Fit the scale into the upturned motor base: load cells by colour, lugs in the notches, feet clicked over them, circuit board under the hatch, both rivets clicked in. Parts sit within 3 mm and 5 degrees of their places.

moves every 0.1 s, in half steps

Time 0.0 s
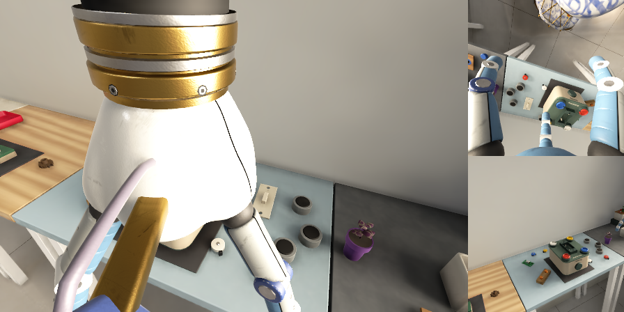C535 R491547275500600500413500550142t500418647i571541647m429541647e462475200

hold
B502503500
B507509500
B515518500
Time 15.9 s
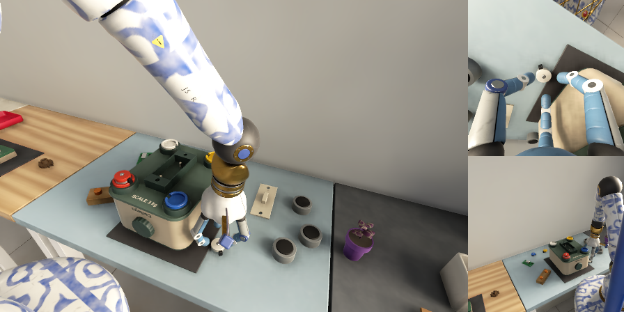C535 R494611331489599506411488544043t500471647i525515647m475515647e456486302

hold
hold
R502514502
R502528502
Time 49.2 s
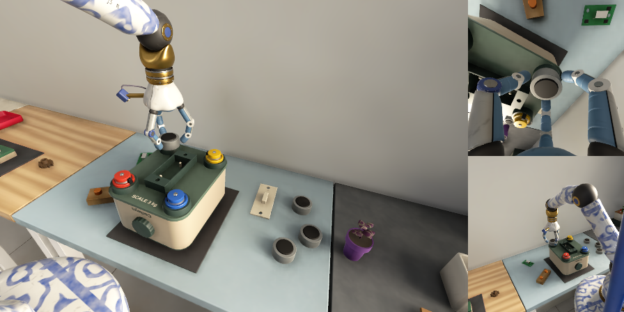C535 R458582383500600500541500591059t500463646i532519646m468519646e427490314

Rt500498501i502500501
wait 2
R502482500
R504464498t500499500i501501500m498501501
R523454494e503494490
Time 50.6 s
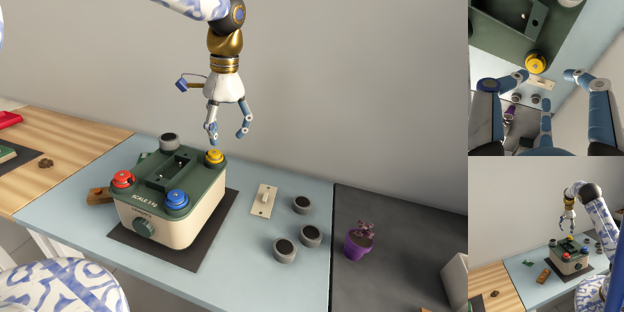C535 R497573376499600500544500590064t500460647i534520647m466520647e444493317

R600514479500502498500
R600518479500502498500e554536524
R598524479500504500500
R596530479
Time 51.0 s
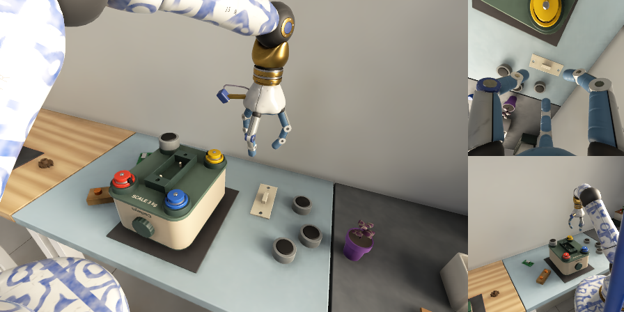C535 R519577371499600500546501589064t500460647i534520647m466520647e457500322

R594536481500502498500
R590544481
R583554484502502498500
R575566486502504498500
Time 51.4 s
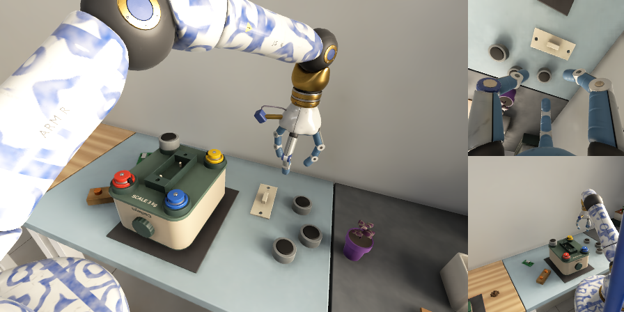C535 R539587368499600500547501588064t500460647i534520647m466520647e472512324

R563576487
R543580493
R524576496500502498500
R512558497500504498500
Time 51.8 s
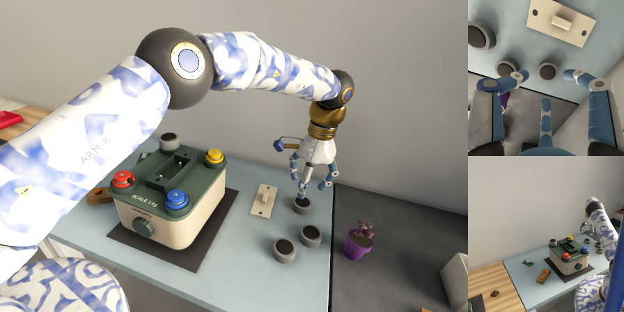C535 R550604365500600499549501587064t500460647i534520647m466520647e481524326

R504538500
R502520500
hold
hold
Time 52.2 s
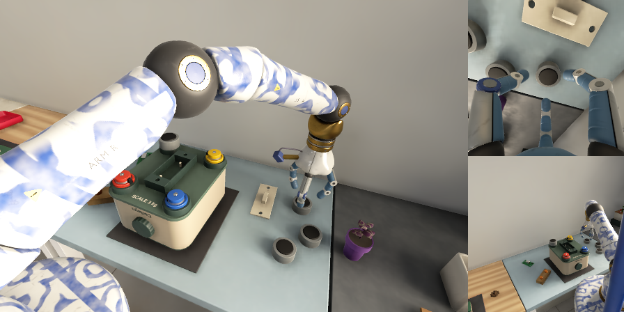C535 R550609365500600500550500587064t500460647i534520647m466520647e482526326

hold
hold
R500514502
R500530504e501520510
R502538504
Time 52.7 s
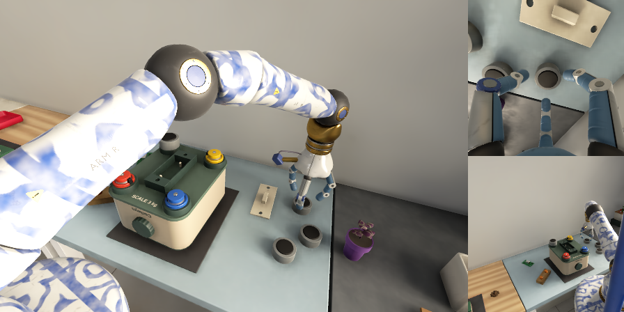C535 R550613366500600500550500586064t500460647i534520647m466520647e482528327

R502534504
R500524500
R500514500t500503500i497498500m503498500
R500508500t500509500i492495500m508495500
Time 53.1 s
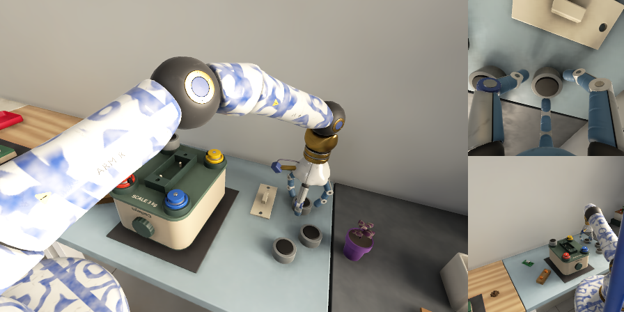C535 R551618366500600500550500587063t500461647i534520647m466520647e483531328

R500506500t500503499i497498499m504498499
Rt500511497i486492496m514492496
Rt500504500i496498500m504498500
Rt500500501i499500500m501499500
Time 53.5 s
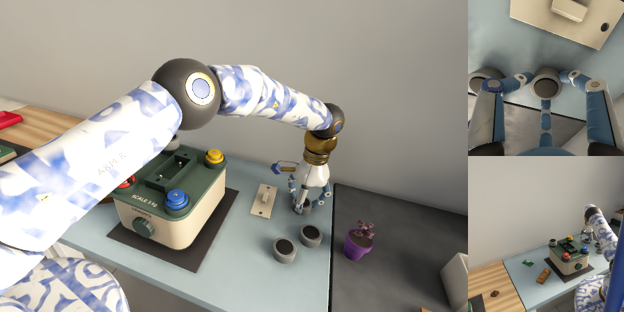C535 R551619366500600500550500587049t500468646i528516646m472516646e483532328

Rt500509497i487493495m513493495
Rt500519492i475486488m525486487
R500490500t500524489i470483483m530483483
R500478500t500523490i471483484m529484484
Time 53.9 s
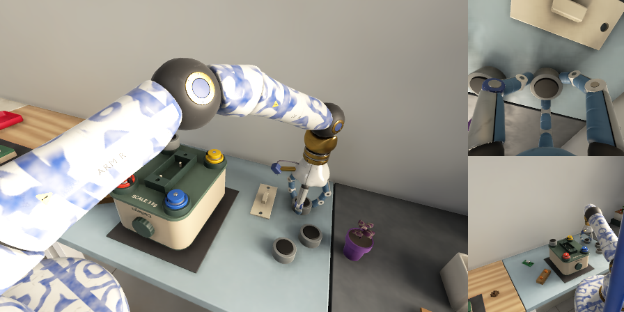C535 R551618366500600500550500587046t500469646i527516646m474515645e483531328

R498458500m529484485
R496438500500498500500t500522491i471482485
R488420501500496500500
R478408502500496500500
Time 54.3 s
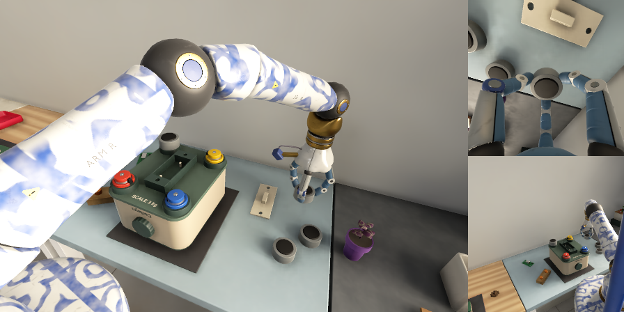C535 R549606366501600500549500587046t500469646i527516646m474515645e481524326

R466408503500496502500
R454412503500496502500
R442420504500496500500e444440494
R432430503498496500500e436442493
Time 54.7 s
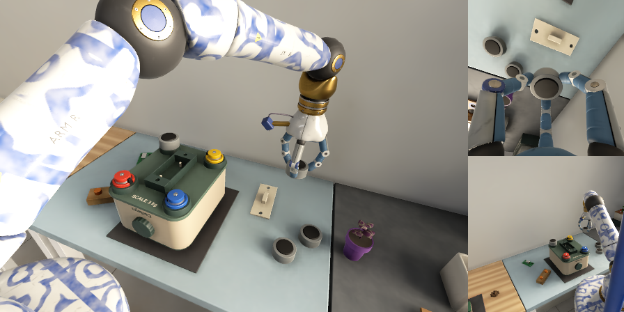C535 R539586367501600501546499589046t500469646i527516646m474515645e471511324

R419442506e435442489
R413452507500496502500e433444483
R407462507500496502500
R405472507498496502500
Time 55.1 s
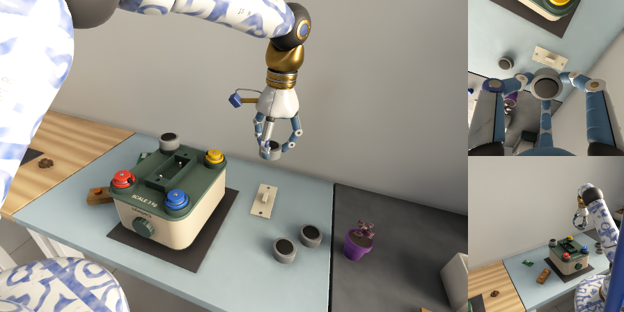C535 R520575368500600501543499590046t500469646i527516646m474515645e456498320

R401480509
R401486507500496500500
R409490505500496500500
R419494506498496502500
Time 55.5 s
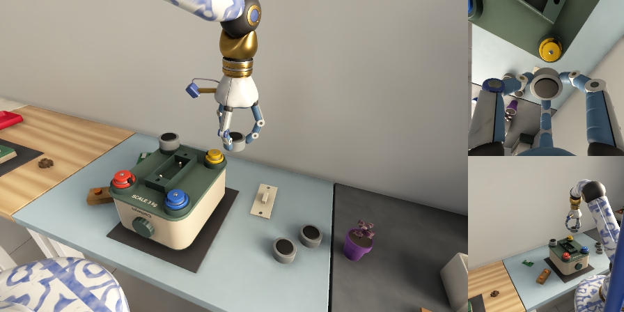C535 R499572369501600501541499591046t500469646i527516646m474515645e443489313

R439498505498496502500
R460500505
R480500502500498502500
hold
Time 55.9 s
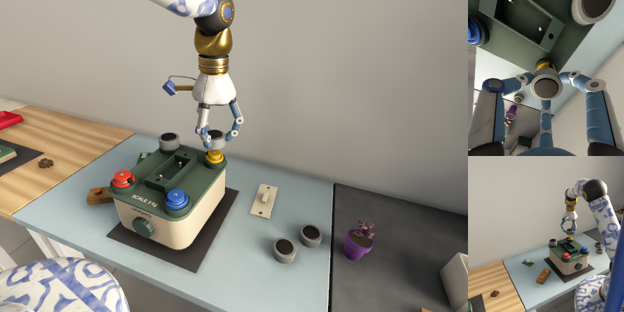C535 R489572370500600500539500592046t500469646i527516646m474515645e439487310

hold
hold
R500512498i472481484m529485485
R502526498
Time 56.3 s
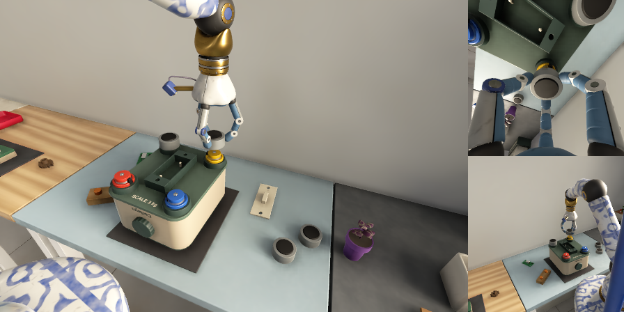C535 R489573370500600500539500592046t500469646i527516646m474515645e439487311

R502530500
R502530500
R502524498
R500516500
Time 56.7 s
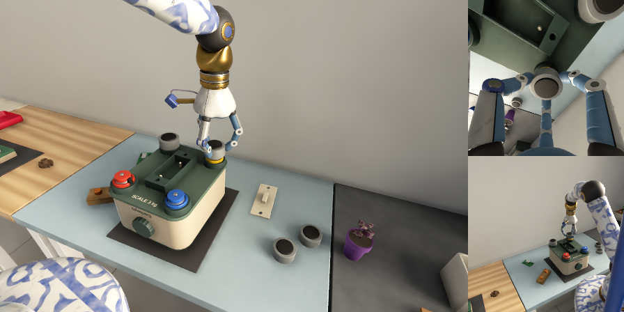C535 R490579370500600500539500592046t500469646i528515646m474516645e440489313

R500512500
R500512500
R500512500
R500514500e493504508
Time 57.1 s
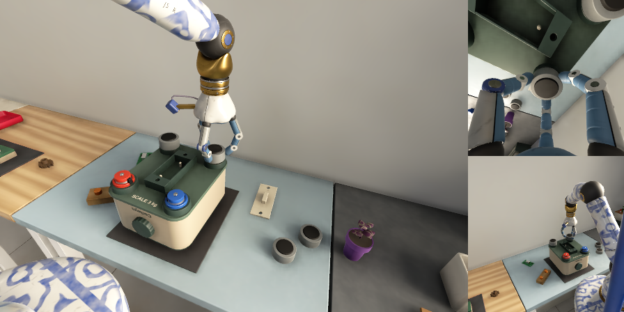C535 R490582370500600500539500592046t500469646i528515646m474516645e440489314

R500514500
R500518500
R500522500i471483485m527484486
R498524500i470484485m528483485
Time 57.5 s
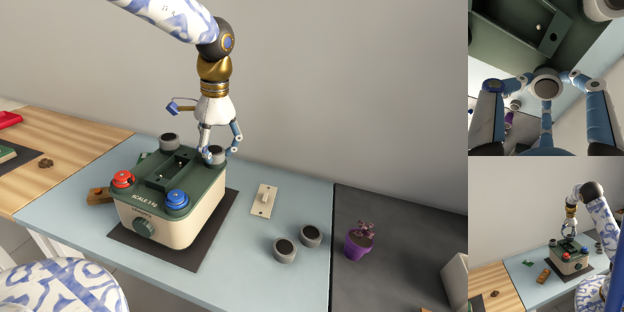C535 R490583370500600501539500592046t500470645i528515645m475516645e439490314

hold
hold
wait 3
R500512500
R500502500
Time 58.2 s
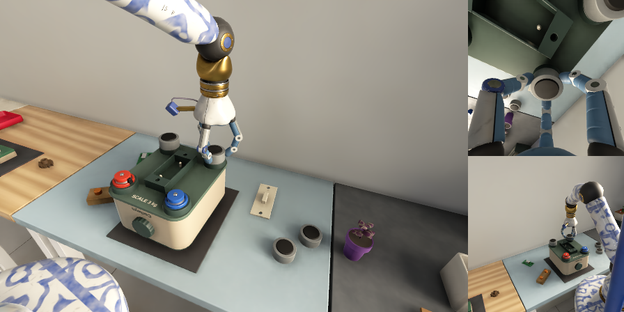C535 R490583370500600500538500592046t500470645i527516645m474516645e439490314

R500498500
R500496500
R500496500
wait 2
Rt500512496i484491494m515491494
Rt500501500i499500500m501500500
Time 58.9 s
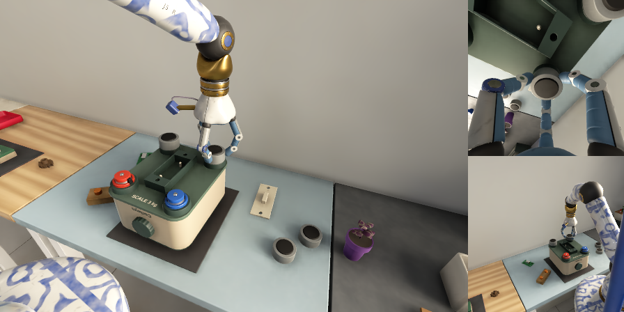C535 R490582370500600500538500592046t500469645i527516646m474516646e439490314

Rt500499500i501500500m499500500
Rt500499500i501501500m499501500
Rt500498500i501501500m499501500
Rt500498500i501501500m499501500
Rt500497499i502501499m498501499
Rt500498500i502501500m497501500
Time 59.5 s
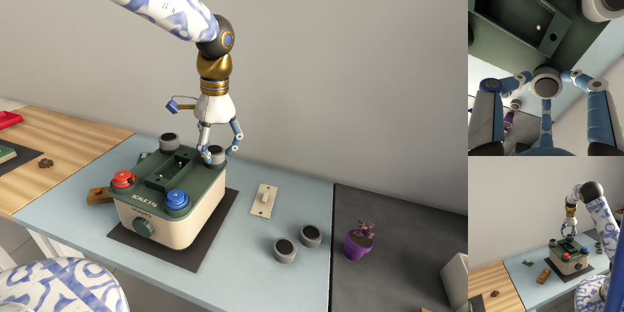C535 R490582370500600500539500592054t500465646i530518646m471517646e439489314

Rt500498500i502501500m496502500
Rt500498501i502501501
hold
Rt500498501m499500501
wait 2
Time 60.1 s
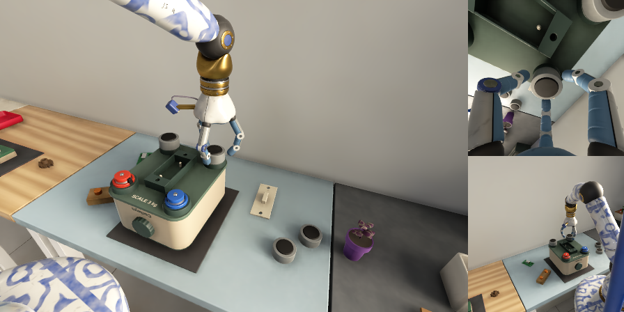C535 R490582370500600500539500592061t500461647i533519647m467519647e439489314

R500482500
R502464498t500499500i501501500m499501500
R519454489500498500500
R540454479500496500500
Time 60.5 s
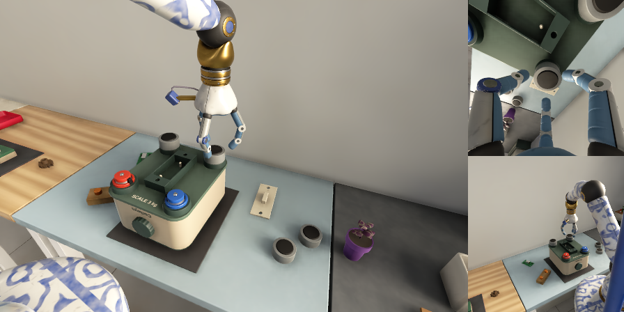C535 R491575369500600500538500592062t500461647i533520647m466520647e440488312

R567472467i501500500
R585490458500496500500
R592502453
R592508453500496498500
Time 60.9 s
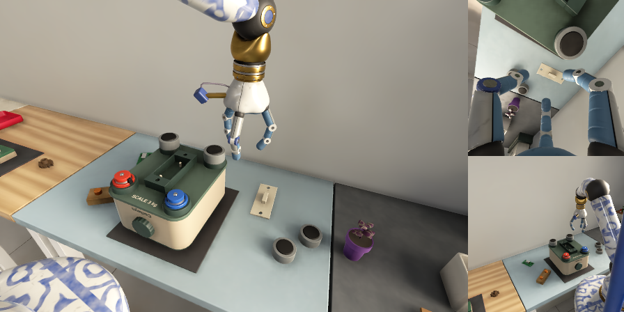C535 R509572361499600500536500593063t500460647i534520647m466520647e448489311

R590514455500496498500e545522511
R588522454500496500500e549526514
R586530456
R586536456500498498500
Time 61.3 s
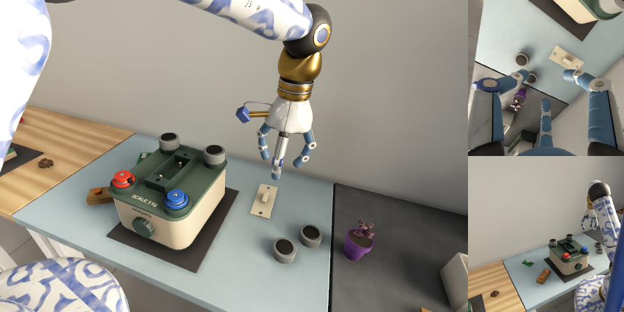C535 R528577351499600500533500594063t500460647i534520647m466520647e460494313

R579548460500496498500
R571562463500496498500
R561574468500496498500
R546582475500496498500
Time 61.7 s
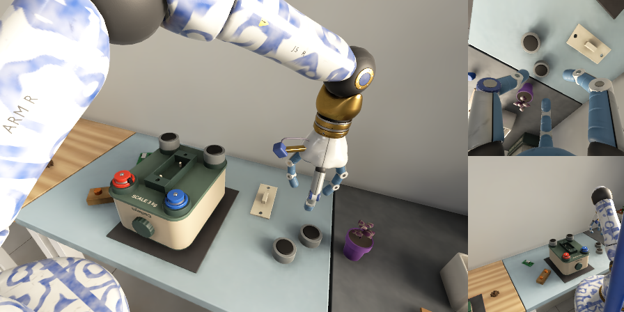C535 R545590343499600500530500595063t500460647i534520647m466520647e473503315

R531582484500496498500
R519578491e525536516
R508560495500496500500
R502540498
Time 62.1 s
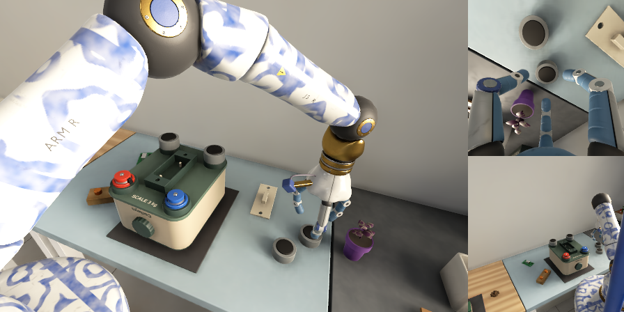C535 R550607340499600500527500596063t500460647i534520647m466520647e479511318

R500518498500498498500
R500504500
hold
hold
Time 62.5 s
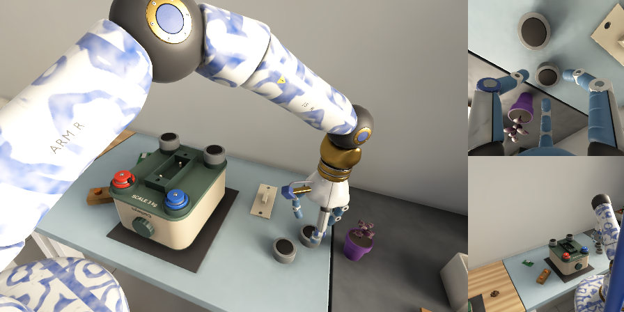C535 R550609340500600500526500597063t500460647i534520647m466520647e480512318

R500514502
R502530504
R502538504
R502536502
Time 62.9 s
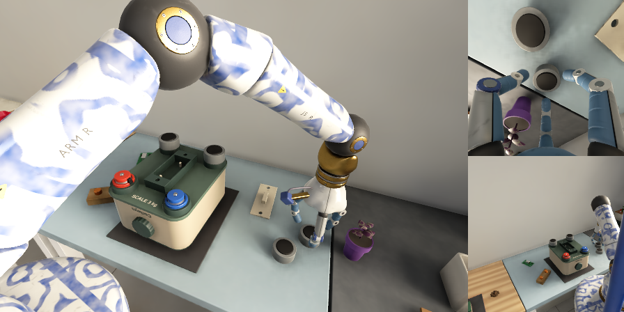C535 R550615341500600500526500597063t500460647i534520647m466520647e481515319

R500524500
R500514500t500503500i497499500m503498500
R500508500t500509500i493496500m507495500
R500504500t500503499i497498499m503498499
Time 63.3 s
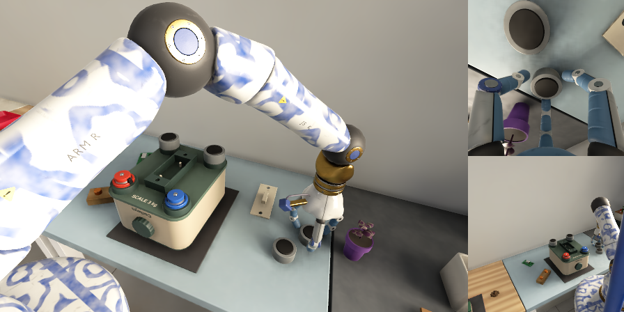C535 R550619341500600500526500597057t500464647i532518647m469518647e482517320

R500502500t500511497i487492496m513492496
Rt500504500i497498500m504498500
Rt500500501i499500500m501500500
Rt500509497i487493496m513493495
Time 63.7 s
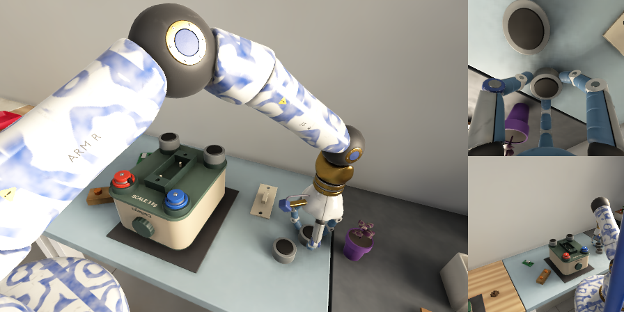C535 R550619341500600500526500597050t500467647i529516646m472517647e482517320

R500498500t500519492i475486488m524485488
R500490500t500524490i470483484m530482484
R500478500500502500500
R498460500500510500500i472484485
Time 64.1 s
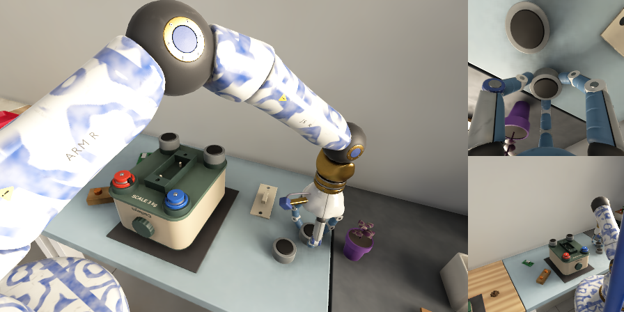C535 R550617341500600500527500596046t500469646i526515645m473515646e482516319

R494440500500518500500
R484420497500522500500
R472408496500522500500e457452491
R458408495500522502500e447448490
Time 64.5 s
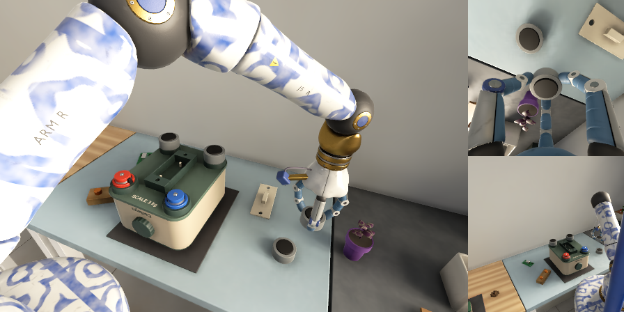C535 R547600340501600500541499591046t500469646i526515645m473515646e475507317

R444414496500522502500
R430424495500522500500
R420434492498522500500
R412446491498522502500
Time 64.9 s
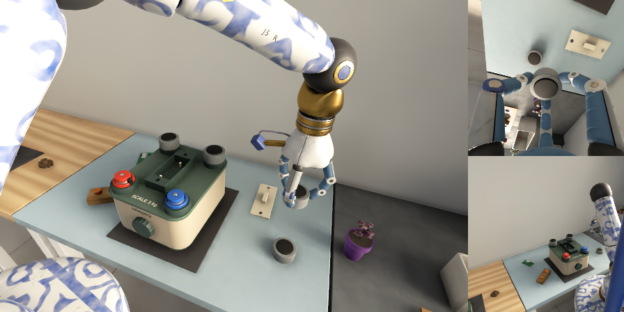C535 R532583339501600501556499583046t500469646i526515645m473515646e460493312

R408456491500522502500
R402464491500522502500
R398470490498522502500
R398478492498522502500
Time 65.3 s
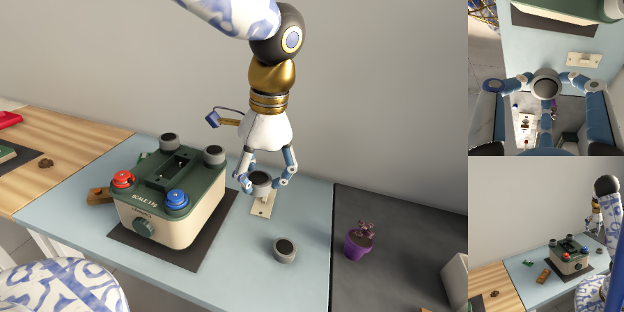C535 R511575337501600501569499572046t500469646i526515645m473515646e444482300

R398484490498522502500
R396488490500522502500
R396490490500522502500
R406494491498522502500
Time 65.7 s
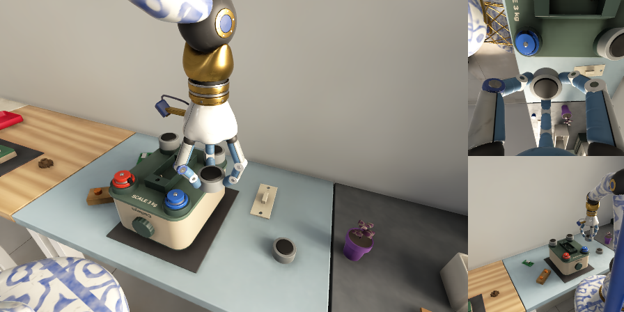C535 R488572335501600501581499559046t500469646i526515645m473515646e437476280

R418498494498522502500
R436500495500522502500
R458498495500520502500
R480498498500512502500
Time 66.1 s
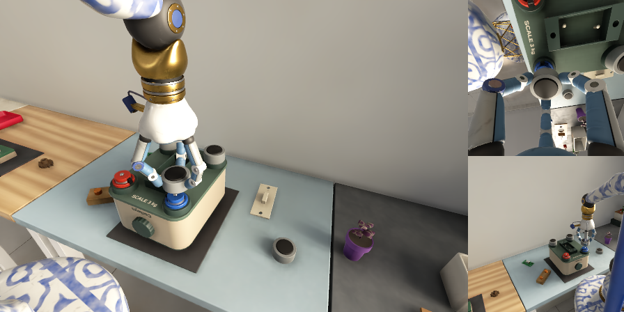C535 R474571333501600500589499545046t500469646i526515645m473515646e438475268

hold
R498500500
hold
R500502500
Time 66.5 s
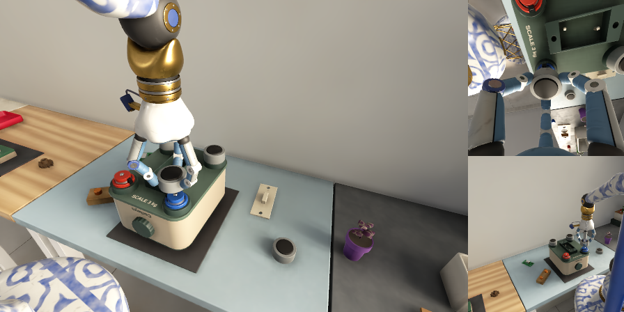C535 R473571333500600500590500543046t500469646i526515645m473515646e439475268

R502514500
R502526498
R502530498
R502528496
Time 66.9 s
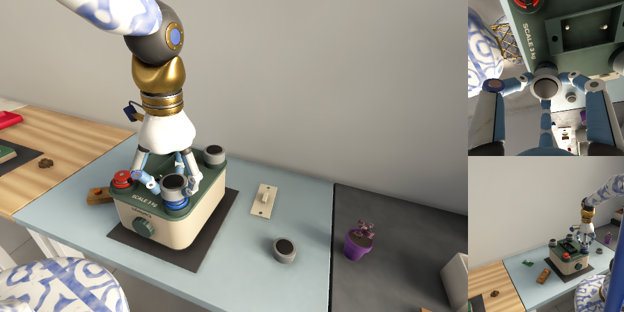C535 R473577333500600500590500543046t500469646i526515645m473515646e438475271

R502522498
R500516500
R500514500
R500512500
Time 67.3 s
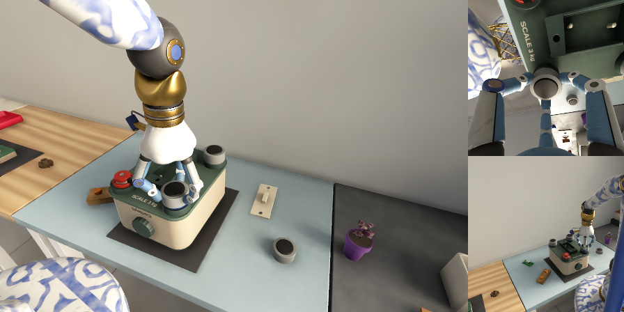C535 R473581333500600500590500543046t500469646i526515645m473515646e437475274

R500512500
R500514500t500523490i473483485m528483485
R500514500
R500518500
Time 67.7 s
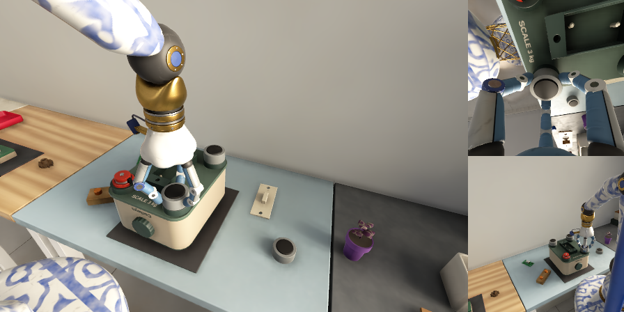C535 R473583333500600500590500543046t500469645i526515645m473515645e437475276

R500522500
R500522500
R498522500
hold
hold
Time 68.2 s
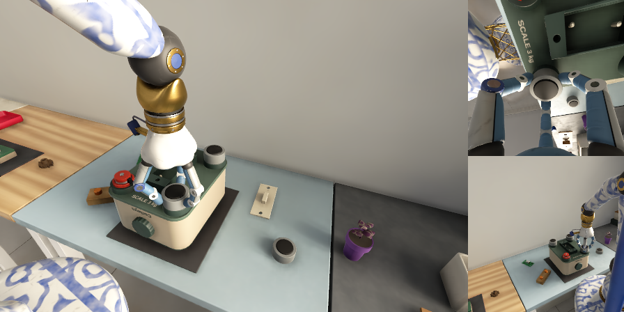C535 R474583333500600500590500543046t500469645i526515644m473515645e437475277

R500512500
R500502498
R498498498
R498496500
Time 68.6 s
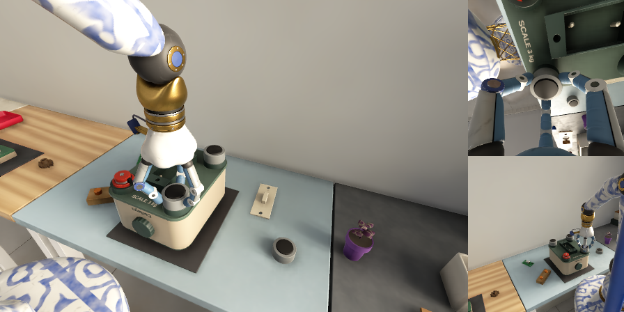C535 R474582333500600500590500543046t500469645i527515645m473516645e437475275

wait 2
Rt500517494i478487490m522487490
Rt500506499i492495498m508495498
Rt500499500i501500500m499500500
Rt500499500i501500500m499500500
Rt500498499i501500499m499501499
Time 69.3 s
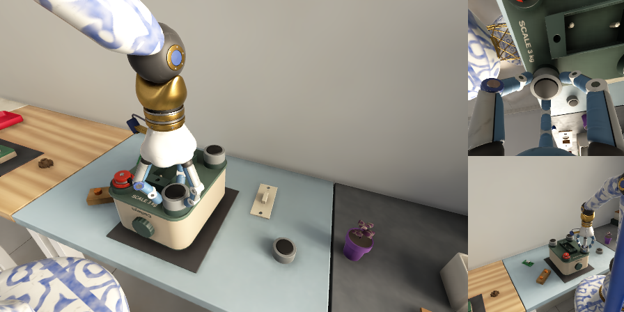C535 R473582333500600500590500543051t500467645i529517646m471517646e437475275

Rt500498500i501500500m499501500
Rt500498500i502501500m498501500
Ri502501500
hold
Rt500498500i502501500m498501500
Rt500497501i502501501
Ri502501501m498501501
Rt500498501i502501501
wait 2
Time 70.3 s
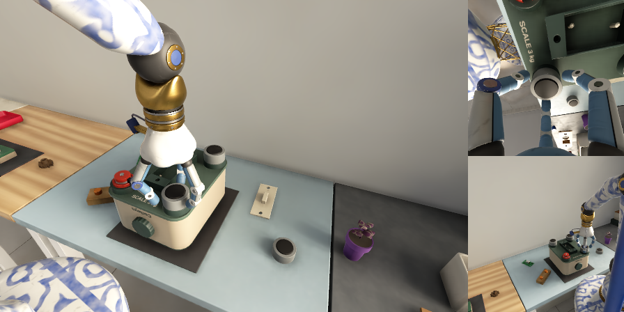C535 R473582333500600500590500543061t500462646i533519647m467519647e437475275

R500482500
R504464498t500499500i501501500m499500500
R522452498500502500500
R546452497500506500500
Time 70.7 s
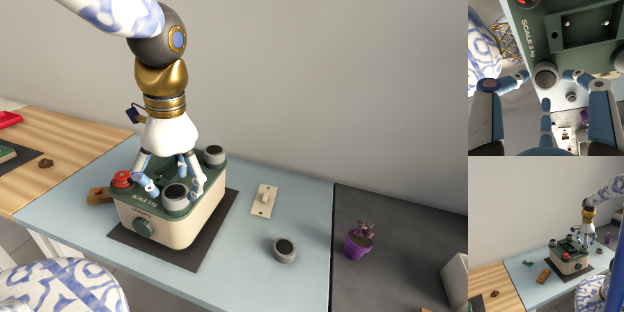C535 R476575332500600500590500543062t500461646i534520647m466519647e438475271

R576472498500506500500i501500500
R599494495498506500500
R607508496498506500500e501518598
R609516494500506498500e512526603
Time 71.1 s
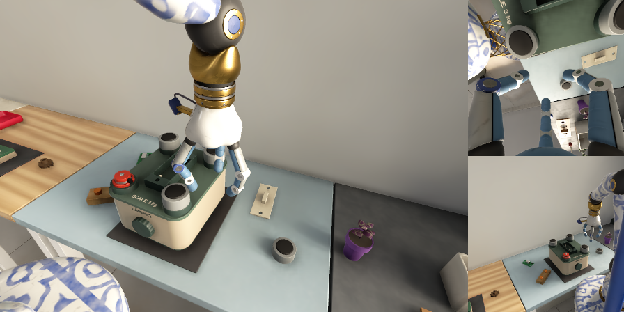C535 R495572332499600500592501539063t500461646i534520647m466519647e438477285

R607526494500506498500
R605538494500506498500
R597552495500506498500
R587564494500506498500
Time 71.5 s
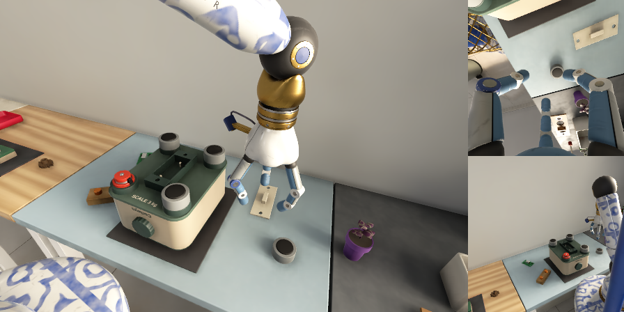C535 R518580331499600499594501534063t500461646i534520647m466519647e448486306

R571580495502508498500
R554592496502506498500
R534590499500506498500
R518580499500506498500
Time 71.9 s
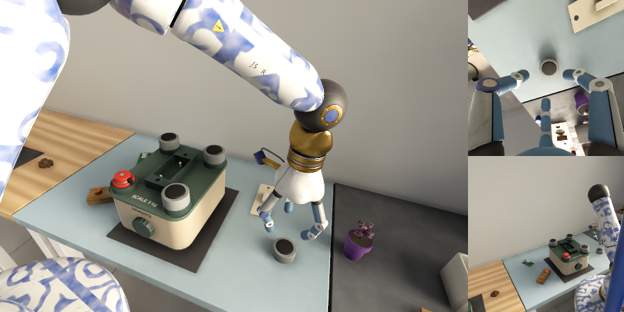C535 R531599330499600499596501529063t500461646i534520647m466519647e462497316

R508562501502506498500
R504542500502506498500
R500520500500504498500e501510512
Re495504508
